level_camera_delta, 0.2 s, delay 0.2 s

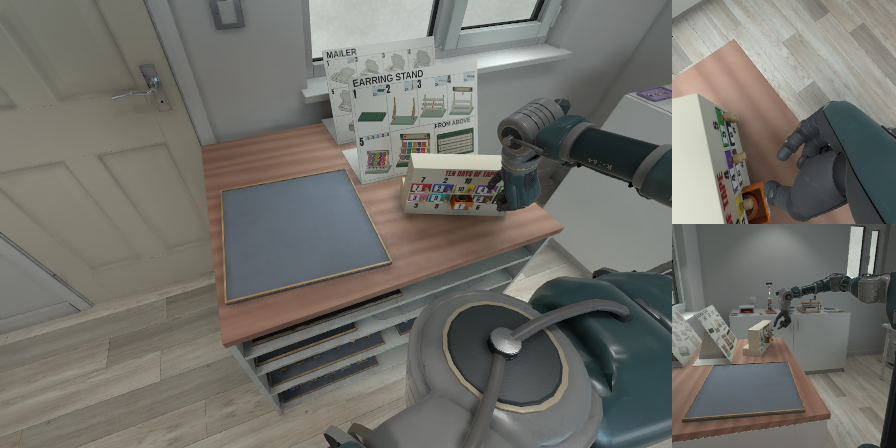R 372 461 513, -13 80 59, 66 52 -55, 12, tips 15 27 124, 16 65 125, 6 44 75, -10 40 66, -21 39 60. Base. Head -50 48. Camera 1421, 0 74 67, 100 0 0

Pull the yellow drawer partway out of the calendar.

R489513506497476476501t500500500i500501500m501500499r500500500l500500500 B500500500
